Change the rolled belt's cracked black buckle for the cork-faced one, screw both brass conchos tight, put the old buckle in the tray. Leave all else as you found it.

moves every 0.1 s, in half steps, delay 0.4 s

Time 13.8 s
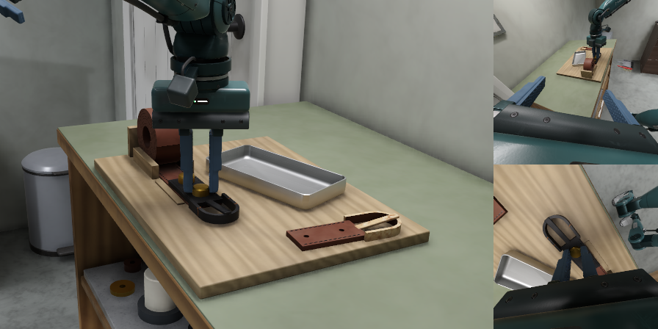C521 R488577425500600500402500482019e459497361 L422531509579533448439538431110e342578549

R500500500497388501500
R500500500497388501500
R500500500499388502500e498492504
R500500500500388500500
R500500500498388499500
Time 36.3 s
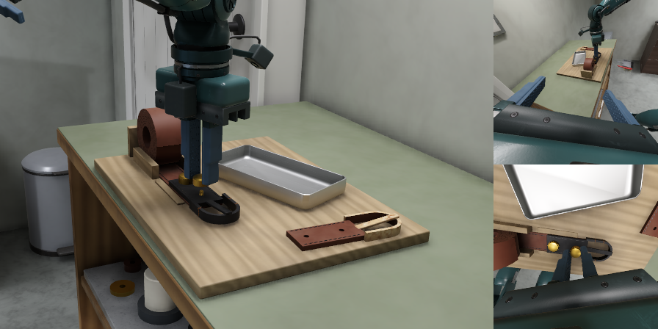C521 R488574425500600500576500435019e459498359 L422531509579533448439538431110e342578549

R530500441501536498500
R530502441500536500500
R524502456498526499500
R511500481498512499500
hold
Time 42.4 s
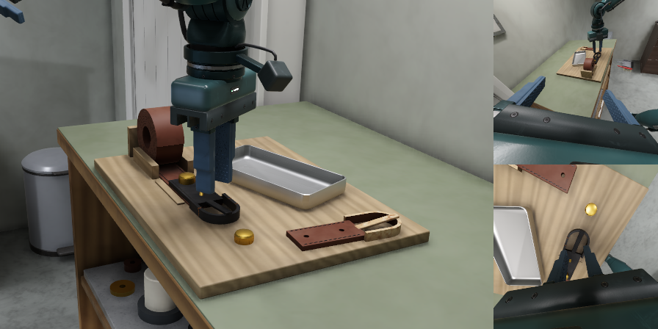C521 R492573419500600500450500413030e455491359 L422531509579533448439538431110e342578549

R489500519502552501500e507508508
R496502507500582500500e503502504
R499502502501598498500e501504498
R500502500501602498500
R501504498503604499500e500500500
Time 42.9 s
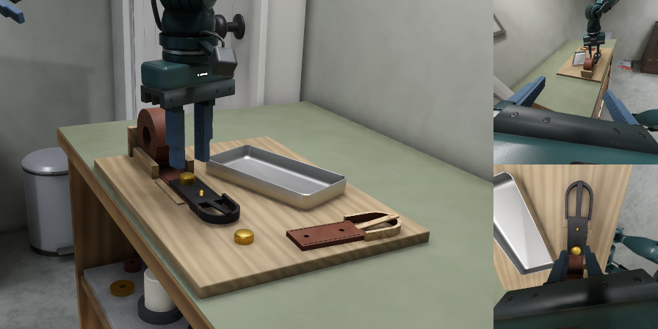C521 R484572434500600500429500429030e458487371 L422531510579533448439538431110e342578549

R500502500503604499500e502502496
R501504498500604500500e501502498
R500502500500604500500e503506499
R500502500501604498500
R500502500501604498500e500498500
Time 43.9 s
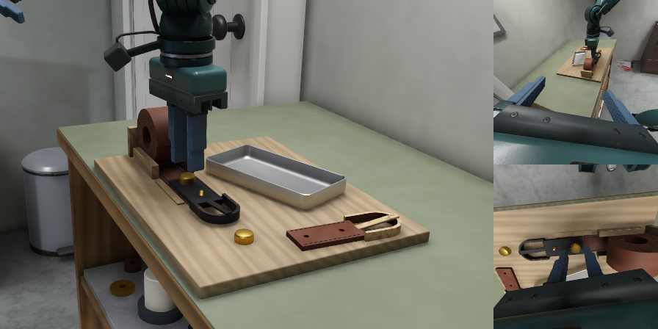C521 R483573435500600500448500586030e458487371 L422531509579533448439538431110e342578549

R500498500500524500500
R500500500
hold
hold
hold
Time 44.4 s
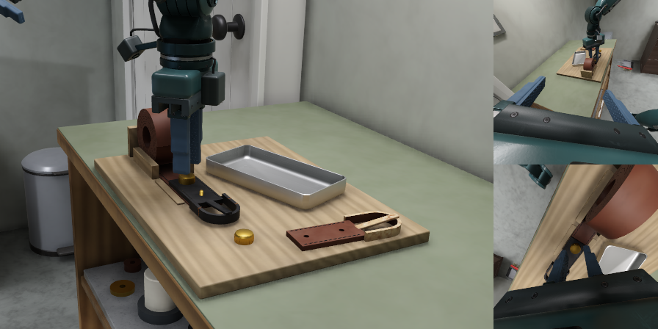C521 R483574435500600500528500596030e458487372 L422531509579533448439538431110e342578549

hold
R500510500500500500497
R500518500
R498520499
R500516500
hold
R501504498
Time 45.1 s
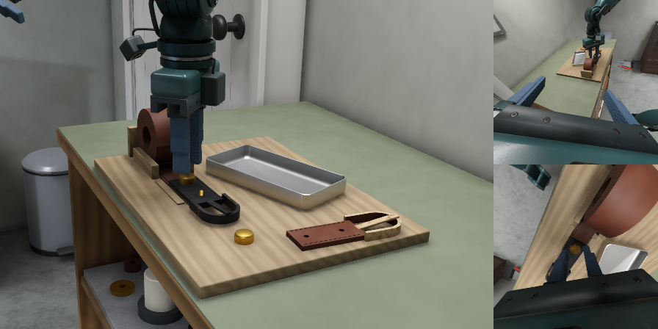C521 R483574435500600500530500595029e458487372 L422531509579533448439538431110e342578549

hold
R500500500500500500483
hold
hold
R500500500
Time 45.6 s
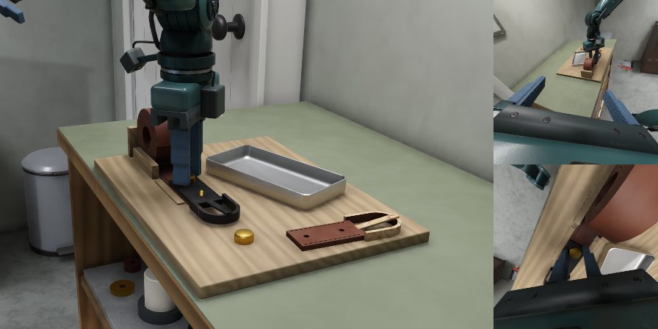C521 R483578435500600500530500595027e459488373 L422531509579533448439538431110e342578549

hold
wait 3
R500500500500454500500e506514489
R500500500500410500500
R500500500499390502500
R500500500499390502500e507522488
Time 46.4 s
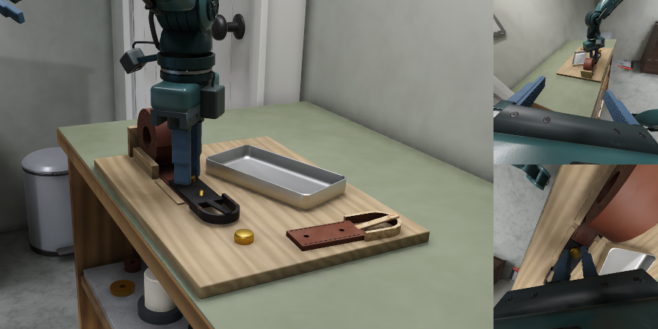C521 R483578435500600500530500595019e459488373 L422531509579533448439538431110e342578549

R500500500499390502500
R500500500498390499500
R500500500498386499500e505518491
R500500500498388499500
R500500500499388502500
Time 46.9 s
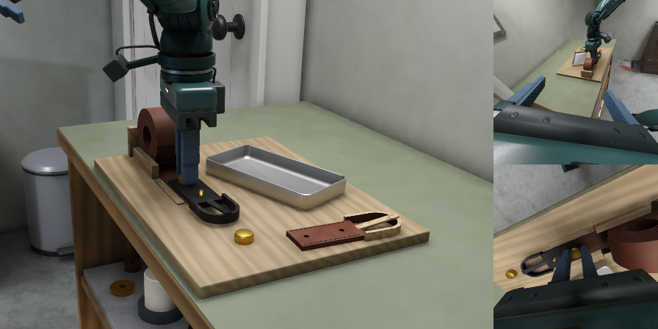C521 R483578435500600500459500591019e460492370 L422531510579533448439538431110e342578549

R500500500499388502500e504516493
R500500500500388500500e502508496
R500500500500388500500
R502500501498388499500
R502500501497388501500
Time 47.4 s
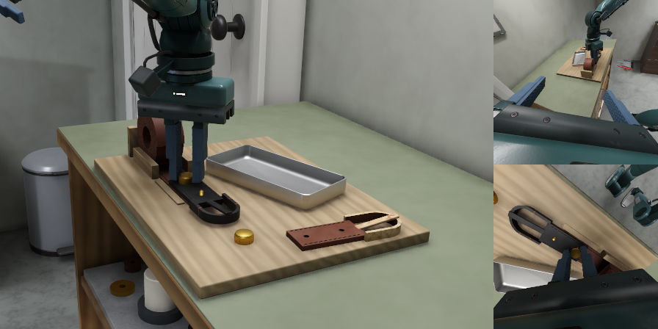C521 R483578435500600500401500515019e462496368 L422531509579533448439538431110e342578549

R502500501499388502500e498494504
R502500501500390500500
R502500501500388500500
R502500501498388499500e501498503
R502500501498386499500
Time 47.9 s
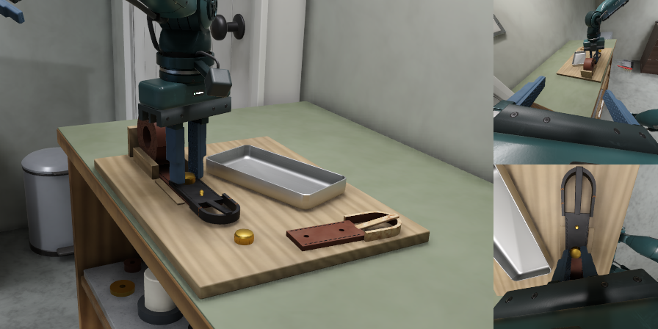C521 R483578435500600500428500430019e462498367 L421531509579533448439538431110e342578549

R502500501498388499500
R502500501499390502500
R501500503497398501510
R501500503498434499506
hold
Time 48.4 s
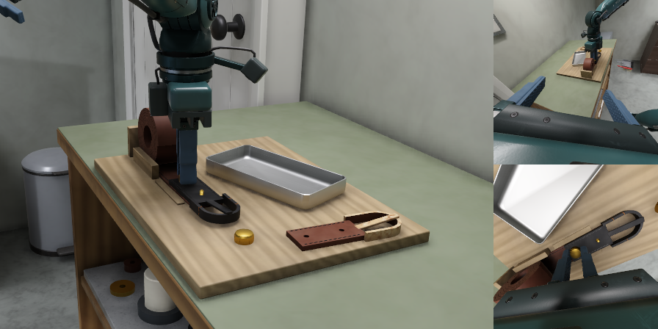C521 R483578435500600500531500405020e462498367 L421531509579533448439538431110e342578549

R500500500500496500500
R500500500500508500500
R500500500500546500500
R500500500501588498500
R500500500501608498500e496488503
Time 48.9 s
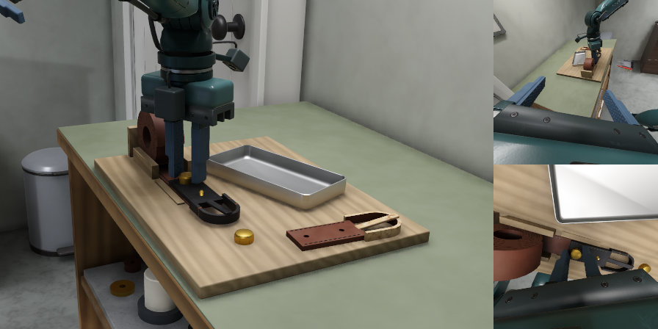C521 R483578435500600500585500447026e462499367 L422531510579533448439538431110e342578549

R500500500503612499500
R500500500502614501500
R498500499500612500500
R500500500501612498500e496486507
R500500500501612498500
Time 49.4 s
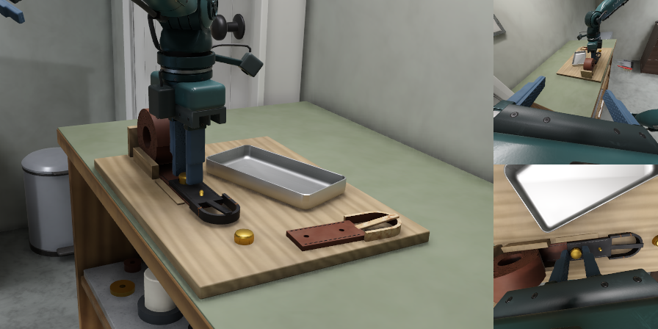C521 R483578435500600500548499412026e462497368 L422531509579533448439538431110e342578549

R501500498503612499500
R500500500503614499500
R498500499500616500500
R500500500500614500500e497488510
R502498501501614498500e501502498
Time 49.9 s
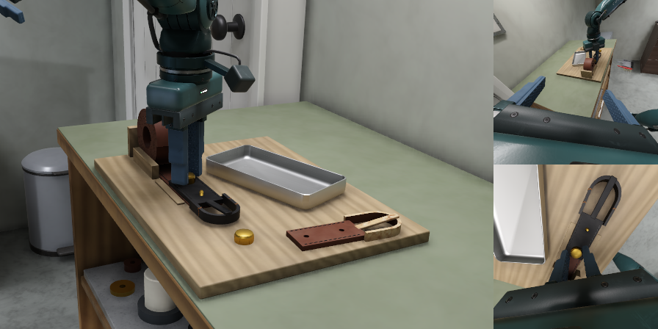C521 R483578435500600500459500409026e461493370 L422531510579533448439538431110e342578549

R500500500503612499500
R500500500503612499500e499502497
R500500500500612500500e500502500
R500502500500614500500e504508497
R500500500501614498500
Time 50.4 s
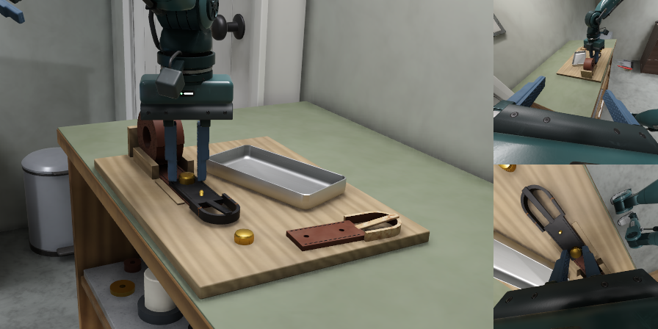C521 R483578435500600500400500499026e459489372 L422531509579533448439538431110e342578549

R498500499501612498500e501502498
R500498500500612500500e501504498
R501500498502614501500e500500500
R503500499501614498500e500500500
R500500500501612498500
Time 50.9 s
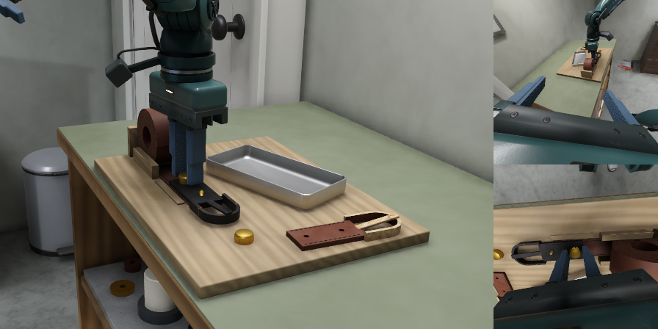C521 R483578435500600500448500585026e459489373 L422531509579533448439538431110e342578549

R500502500500612500500e501502498
R499500502500612500500e500500500
R500500500502614501500
R500498500501614498500e491478513
R500500500501606498500
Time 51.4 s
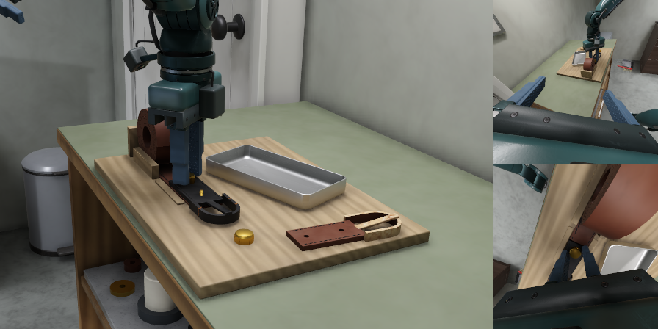C521 R483578435500600500546500589026e459489373 L422531509579533448439538431110e342578549

R500500500500568500500
R500500500500526500500
hold
R500500500500498500484
R500500500500498500500
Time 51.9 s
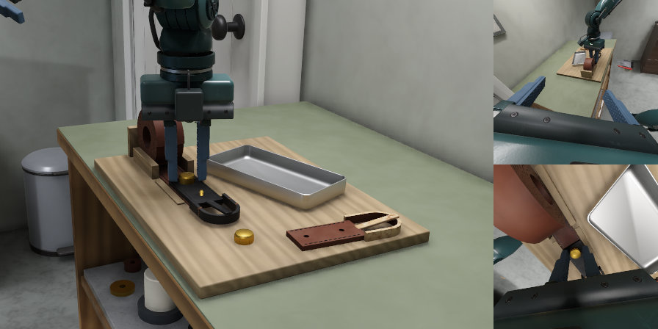C521 R483578435500600500600500508026e458486375 L421531509579533448439538431110e342578549

hold
hold
hold
hold
R500500500500454500500
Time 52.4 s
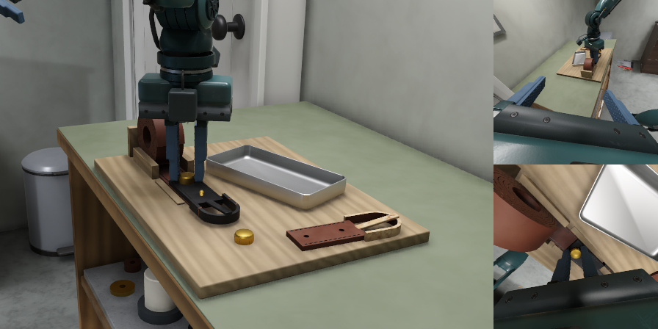C521 R483578435500600500600500497020e457485376 L421531509579533448439538431110e342578550

R500500500500410500500e510522482
R500500500499390502500
R500500500499388502500
R500500500500386500500e509526484
R500500500500386500500
R502500501498388499500
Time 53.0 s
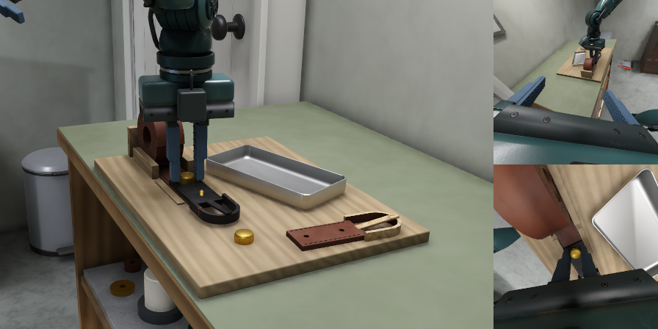C521 R483578435500600500593500537020e458487374 L422531509579533448439538431110e342578549

R502500501498388499500e507520492
R502500501498386499500
R500502500499388502500
R500502500499388502500e506518494
R500502500500388500500
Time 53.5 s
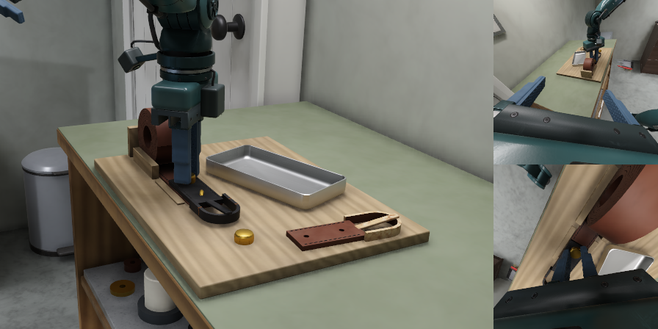C521 R483578435500600500516500599020e460492370 L421531509579533448439538431110e342578549

R501500503500388500500
R501500503498388499500
R501500503498388499500
R501500503500388500500
R501500503500388500500
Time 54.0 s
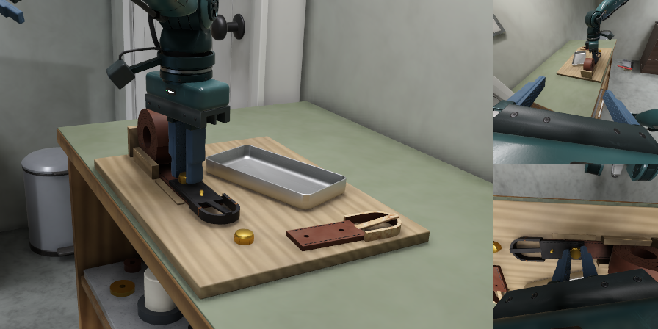C521 R483578435500600500424500565020e461497368 L422531509579533448439538431110e342578549

R502500501499388502500e498490504
R502500501499388502500
R501500503500386500500
R499500502500386500500e499498502
R499500502500388500500
